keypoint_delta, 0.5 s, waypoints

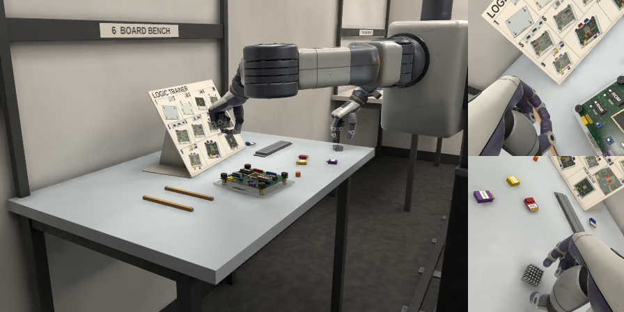R 415 376 1636, 0 100 0, -98 0 -18, 26, tips 15 18 125, 15 75 125, 6 44 75, -10 40 66, -22 40 59. L -16 272 1184, 1 100 0, 75 -1 -66, 0, tips 18 -39 106, 19 -51 108, 7 -44 68, -10 -41 60, -22 -40 54. Base. Camera 433, 0 27 96, 100 0 0

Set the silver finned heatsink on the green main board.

R486528495495500502505500502t500500500i500500500m500500500r500501499l500500499 L499501501t500498499i501502498m500500500r500500499l500500500 B500500500
